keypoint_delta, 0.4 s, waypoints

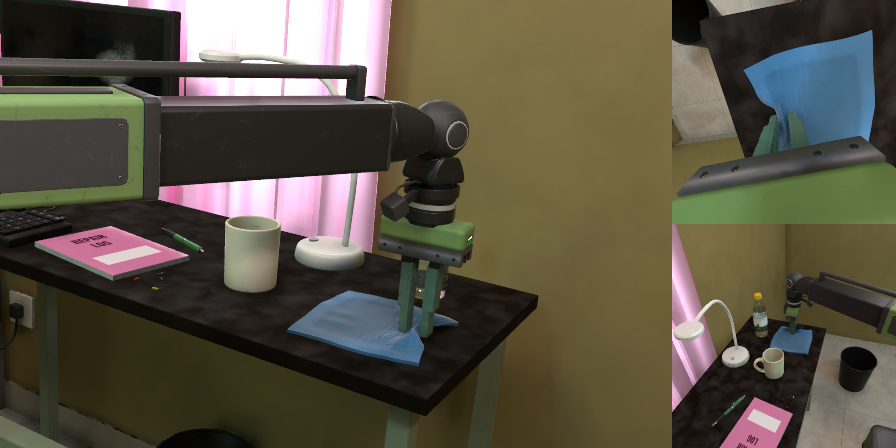R 137 404 970, 0 100 1, -90 0 44, 17. Camera 419, 2 27 96, 100 -8 0

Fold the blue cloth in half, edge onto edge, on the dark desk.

R500500500489500506512501495
